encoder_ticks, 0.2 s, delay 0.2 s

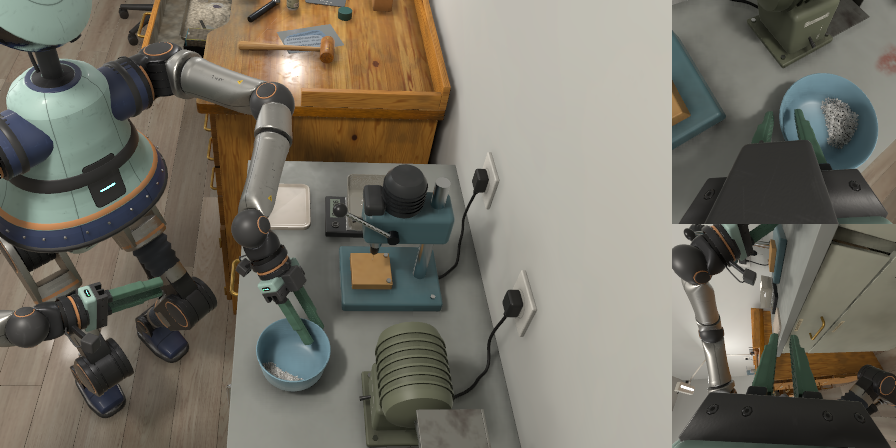R joints 34 65 -51 120 132 -32 -161, 392 -74 56, 21 95 -22, -3 -21 -98, 16. L joints 100 13 -108 71 66 -62 86, 661 74 43, 64 5 -77, 24 -96 14, 30. Torso joints 257. Camera 1090 -424 1075, -42 52 -74, 73 68 7
2440,2782,1473,3418,3548,1687,221,16,3186,2201,821,2860,2794,1346,3021,30,257

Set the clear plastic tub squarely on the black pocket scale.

2440,2782,1473,3418,3548,1687,221,16,3245,2249,844,2989,2803,1268,3078,30,257
